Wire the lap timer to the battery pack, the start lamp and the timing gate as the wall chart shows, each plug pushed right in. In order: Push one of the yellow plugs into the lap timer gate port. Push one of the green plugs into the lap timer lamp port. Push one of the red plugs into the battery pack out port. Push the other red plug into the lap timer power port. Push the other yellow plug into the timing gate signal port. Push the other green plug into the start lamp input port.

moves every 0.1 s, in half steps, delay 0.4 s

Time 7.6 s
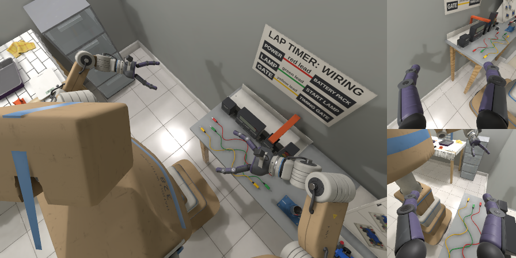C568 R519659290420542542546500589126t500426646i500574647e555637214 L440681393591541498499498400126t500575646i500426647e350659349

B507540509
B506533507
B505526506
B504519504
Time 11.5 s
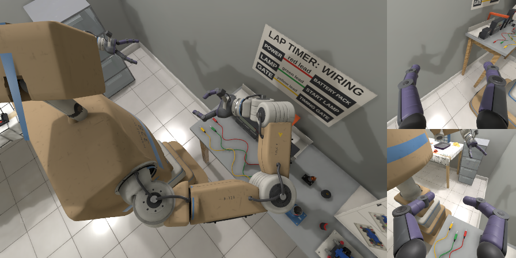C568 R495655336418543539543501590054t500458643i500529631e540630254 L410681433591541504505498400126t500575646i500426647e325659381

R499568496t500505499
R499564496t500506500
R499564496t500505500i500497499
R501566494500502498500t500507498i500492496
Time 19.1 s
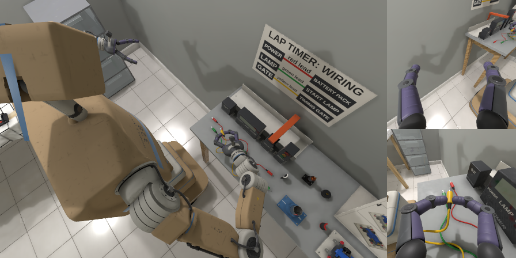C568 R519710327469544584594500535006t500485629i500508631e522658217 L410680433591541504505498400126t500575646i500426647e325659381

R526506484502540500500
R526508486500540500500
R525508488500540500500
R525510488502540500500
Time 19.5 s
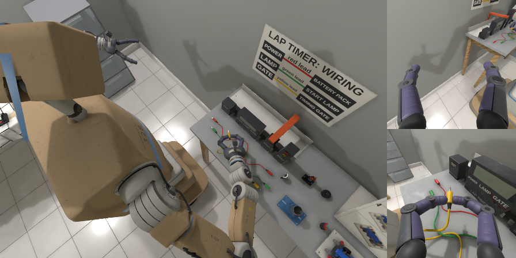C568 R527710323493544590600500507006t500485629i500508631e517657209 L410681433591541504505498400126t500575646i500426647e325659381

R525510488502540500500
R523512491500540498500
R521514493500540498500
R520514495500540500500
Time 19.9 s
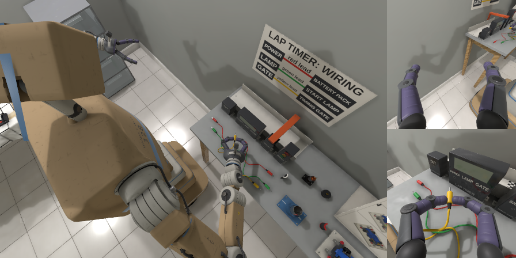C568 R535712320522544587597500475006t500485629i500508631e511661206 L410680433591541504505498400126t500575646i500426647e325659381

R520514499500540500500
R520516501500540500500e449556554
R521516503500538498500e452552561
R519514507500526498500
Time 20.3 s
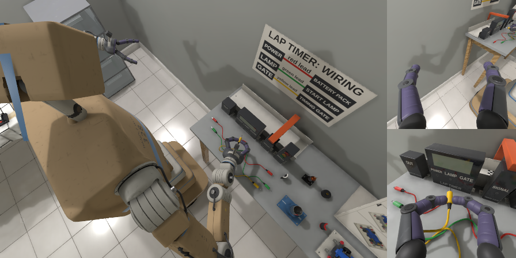C568 R541715318546543578586500449006t500485629i500508631e503670209 L410680433591541504505498400126t500575646i500426647e325659381

R520512511
R513506508t500515490i500476480
R506498501500502500500t500512493i500480485
Rt500508496i500485490
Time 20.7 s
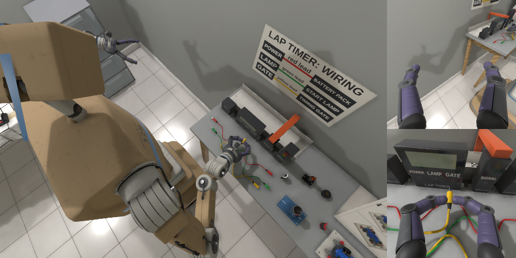C568 R545718317563544564571501429006t500485629i500508631e493680218 L410681433591541504505498400126t500575646i500426647e325659381

Rt500507497i500487491
R498498500t500507496
hold
hold
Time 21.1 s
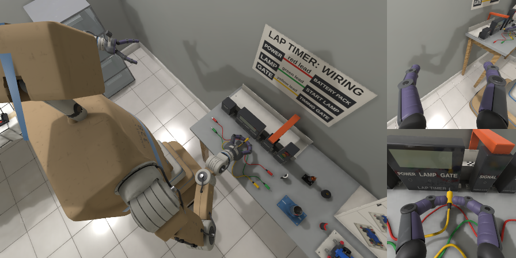C568 R549721319569544558564501423006t500485629i500508631e491683223 L410680433591541504505498400126t500575646i500426647e325659381

hold
hold
hold
R507498503500498500500
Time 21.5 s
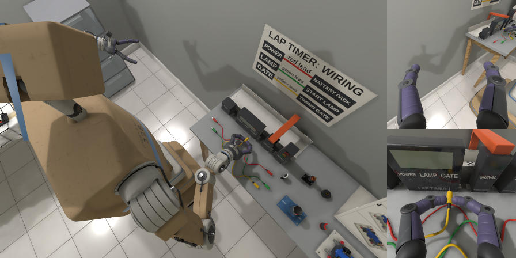C568 R548720319569544558564500423006t500485629i500508631e491683223 L410681433591541504505498400126t500575646i500426647e325659381

R511498508500496500500
R512498510500496500500
R509496509
R509496505500498500500
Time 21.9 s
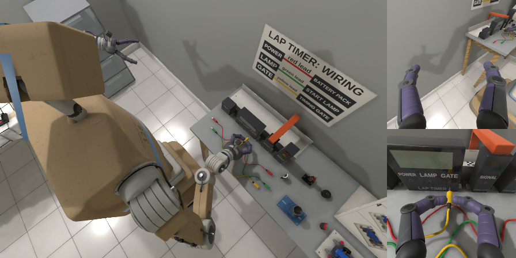C568 R548720319569544558564500423006t500485629i500508631e491683223 L410681433591541504505498400126t500575646i500426647e325659381

R508498503
R508498503
R507496505
R507496505
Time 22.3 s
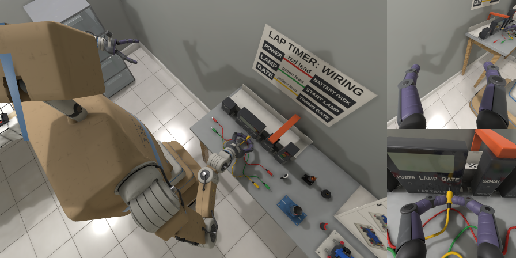C568 R551720322568544559565500424006t500485629i500508631e493683225 L410681434591541504505498400126t500575646i500426647e325659381

R509498505
R509498505t500509495i500484489
R511498507t500511494i500482487
R511498507t500513493i500480485
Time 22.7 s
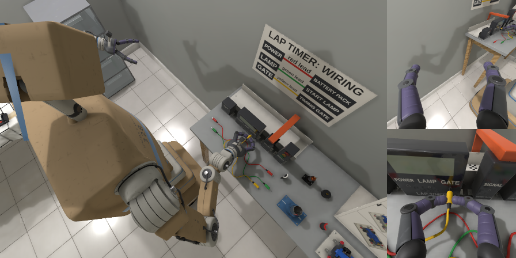C568 R552720323568544559566500425006t500485629i500508631e494683226 L410681433591541504505498400126t500575646i500426647e325659381

R511496507t500514492i500477483
R511496508t500516491i500475481
R513496508t500517490i500474480
R513494508
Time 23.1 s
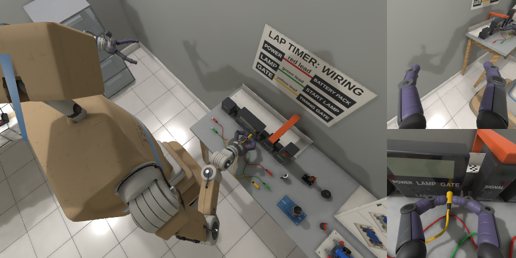C568 R554721324568544559566500425006t500485629i500508630e495683227 L410681433591541504505498400126t500575646i500426647e325659381

R513496508
R511498507
R509498507
hold
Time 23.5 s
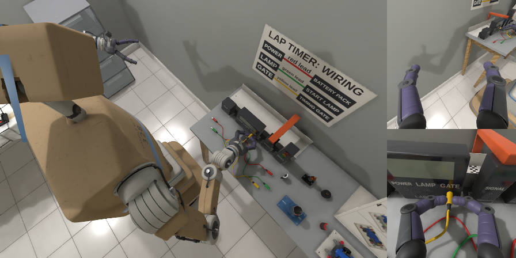C568 R554721324567544559566500425006t500485629i500508630e495683228 L410680433591540504505498400126t500575646i500426647e325659381

L502498500
R507498503
R504498501
hold
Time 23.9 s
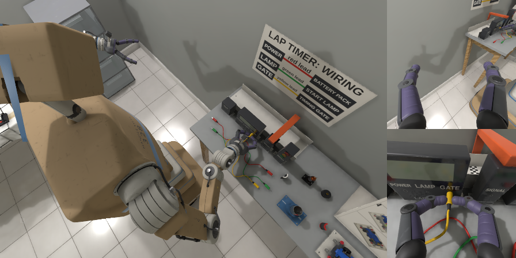C568 R555720325568544559566500425006t500485629i500508630e496683228 L410680433591540504505498400126t500575646i500426647e325659381

hold
R504498501
hold
R502498502
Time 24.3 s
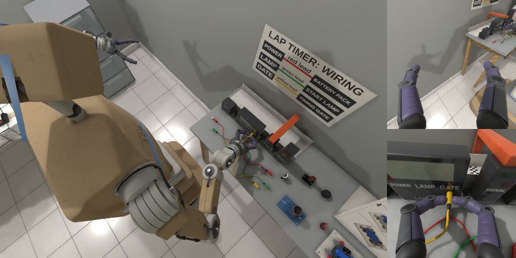C568 R555720325568544559566500425006t500485629i500508630e495683228 L410680433591541504505498400126t500575646i500426647e325659382

R500498498
R497498496t500513492i500480486
Rt500504497i500492496
Rt500499500i500500499
Rt500497500i500502500
Rt500495500i500505500
Rt500494500i500510500
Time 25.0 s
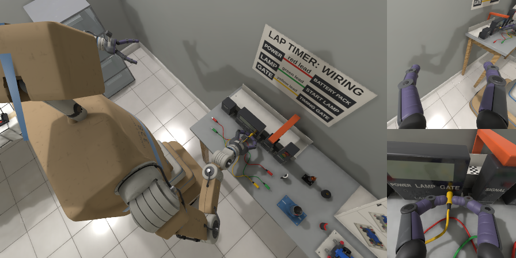C568 R555720325568544559566500425006t500485629i500508630e495683228 L410681434591541504505498400126t500575646i500426647e325659382

Rt500497500
R500498498t500502500i500506500
Ri500502500
hold
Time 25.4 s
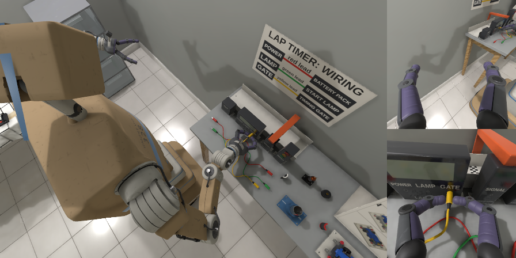C568 R555720325568544559566500425013t500481629i500511630e495683228 L410681434591541504505498400126t500575646i500426647e325659381

hold
R491480495t500498500i500502500
R481462495500498500500t500498501e508492483
R471456494500484500500
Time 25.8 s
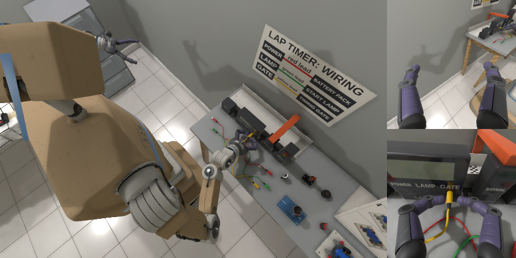C568 R555721325568544559566500425020t500481629i500518630e495683228 L410681434591541504505498400126t500575646i500426647e325659381

R465462497500470500500
R462468499502464500500
R460474502502462500500
R460480506500462500500
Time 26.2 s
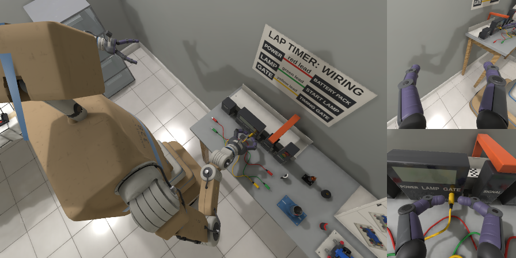C568 R553717324567544560566500425022t500480630i500519630e496682226 L410681434591541504505498400126t500575646i500426647e325659381

R462484505500460502500
R462488505500460502500
R463492507500460500500
R461494510500460500500
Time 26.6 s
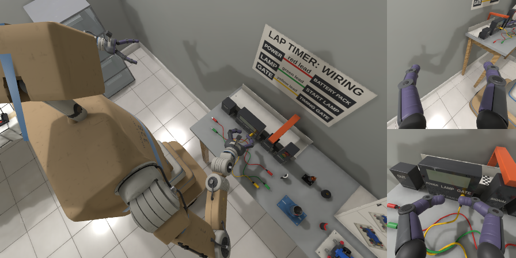C568 R543710325549543575584500445023t500480630i500520631e502675216 L410681433591541504505498400126t500575646i500426647e325659381

R463496509500460502500
R463500509500460502500
R465502509500460500500
R465504511500460500500
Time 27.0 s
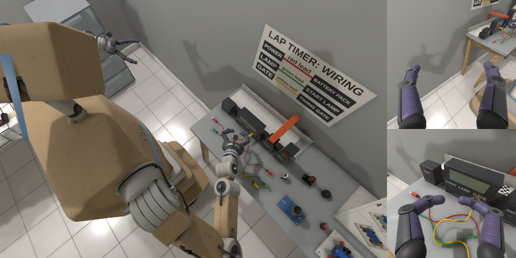C568 R535708327527544586596499470023t500480630i500520631e510667211 L410681433591541504505498400126t500575646i500426647e325659381

R467504511500462500500
R467506513500462500500
R467510513498462500500
R470512514498462502500
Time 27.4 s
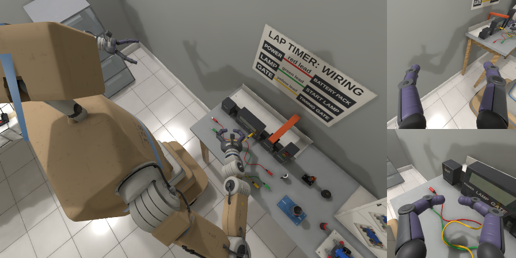C568 R527708330502544590600499498023t500480630i500520631e515663213 L410681433591541504505498400126t500575646i500426647e325659381

R472516514500462502500
R472518514500462500500
R474520514500462498500
R476526514500462500500
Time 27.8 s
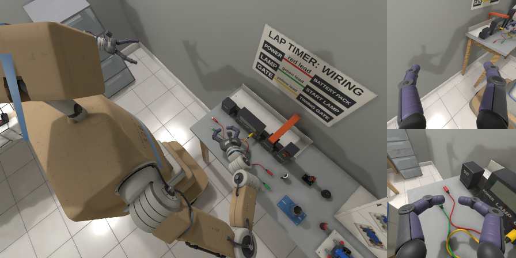C568 R520710332481544588598499522023t500480630i500520631e519662219 L410681433591541504505498400126t500575646i500426647e325659381

R480530513498464500500
R485530508498478500500
R492526503
R496516499500498498500
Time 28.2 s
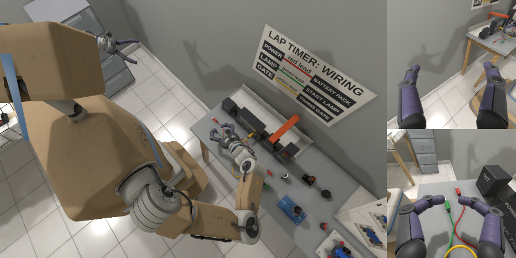C568 R513715336455543578586499551023t500480630i500520631e524663231 L410681433591541504505498400126t500575646i500426647e325659381

hold
hold
R500498498
hold
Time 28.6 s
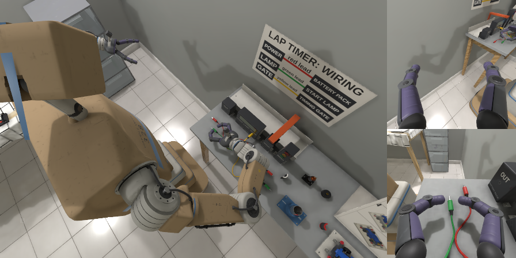C568 R510722337444544571579500562023t500480630i500520631e526663243 L410681434591541504505498400126t500575646i500426647e325659381

hold
R499510496500508502500
R501524496498514502500
R502528498500512500500
R500524498500506500500
R498520498
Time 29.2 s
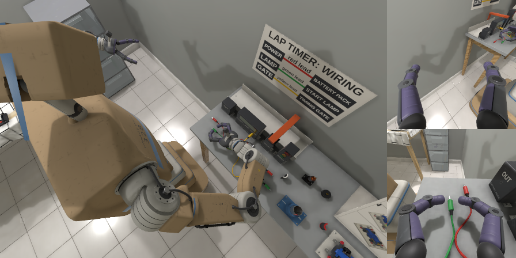C568 R510722338445544571579499562023t500480630i500520631e526663244 L410681434591541504505498400126t500575646i500426647e325659381

R498514498
R500506498
hold
Rt500506500i500495500
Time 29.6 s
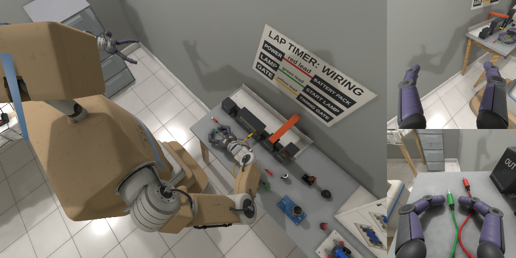C568 R510728337449544574583501556023t500480630i500520631e523666243 L410681433591541504505498400126t500575646i500426647e325659381

hold
hold
Rt500503500i500495500
Rt500503500i500495500
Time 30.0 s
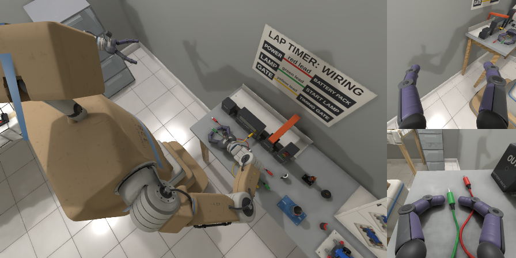C568 R510729338449544574583501556023t500480630i500520630e523666244 L410681433591541504505498400126t500575646i500426647e325659381

Ri500495500
Rt500503500i500495500
Rt500501500i500499500
Rt500505496i500491494
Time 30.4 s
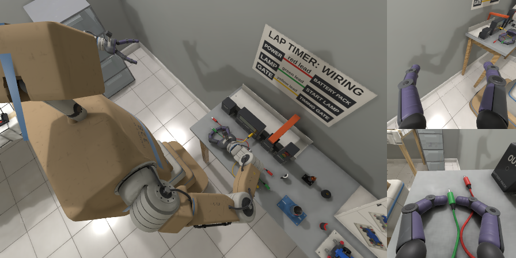C568 R510729338449544574583501556014t500485630i500515630e523666244 L410681434591541504505498400126t500575646i500426647e325659381

Rt500512492i500481487
Rt500517488i500475481
Ri500478484
Rt500517489i500477484
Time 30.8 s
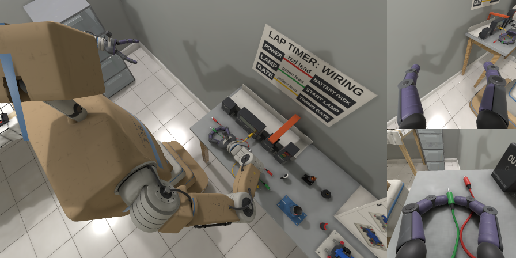C568 R510729338449544574583501556009t500486630i500512631e523666244 L410681433591541504505498400126t500575646i500426647e325659381

hold
hold
hold
hold
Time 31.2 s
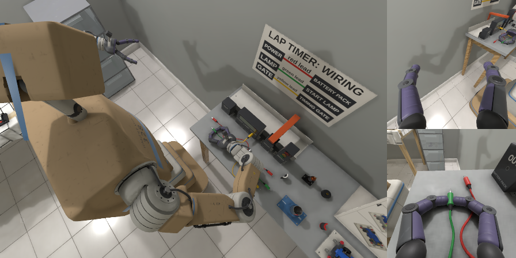C568 R509729338449544574583501556006t500487629i500509629e523667244 L410681434591541504505498400126t500575646i500426647e325659381

R505480495
R509458495500502498500
R513440492502510498500t500515489i500478485e509482452
R518436487501520496500t500512492i500483490
R522442483501530492500t500508495i500488494
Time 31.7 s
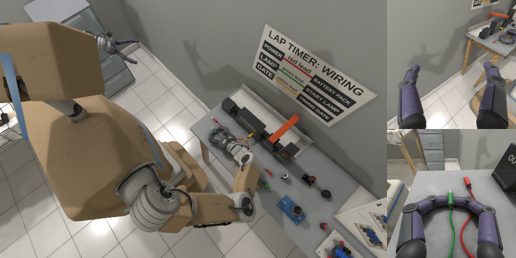C568 R509729338449544574583501556005t500487629i500509629e523667244 L410681434591541504505498400126t500575646i500426647e325659381

R526454482499536490500t500510494i500486492
R526466484501538492500t500512492i500483489
R526472484501538492500t500510494i500486492
R524480484501536490500t500512492i500483489
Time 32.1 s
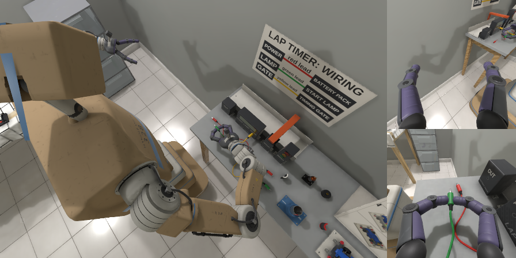C568 R514717336459546579588498547005t500487629i500509629e524663234 L410681434591541504505498400126t500575646i500426647e325659381

R526486484501538490500t500509494i500488493
R524492484499538490500i500487493
R522496487499538490500t500509495i500488494
R521498489501538490500t500511493i500485491
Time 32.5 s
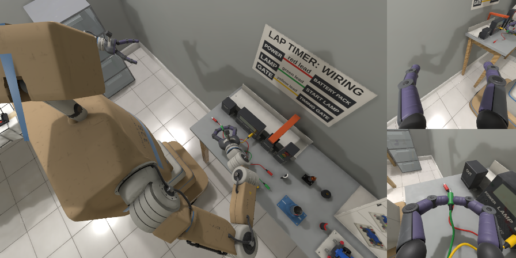C568 R519711334481548586596493525005t500487629i500509629e520662221 L410681433591541504505498400126t500575646i500426647e325659381

R521500489501538490500t500512492i500483489
R521504489499538490500t500514490i500480487e458536504
R519508491499538490500t500516489i500478485e451542513
R519510491500538488500t500517488i500476483e441552523
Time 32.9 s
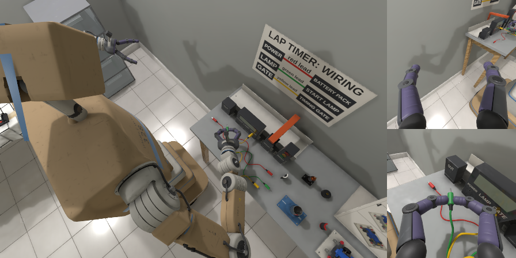C568 R526710331511549586599485495005t500487630i500509630e515664215 L410681433591541504505498400126t500575646i500426647e325659381

R519512491498538488500e432558534
R517516493498540488500i500476482e424560549
R518518497498540488500t500517487
R518520499498540488500
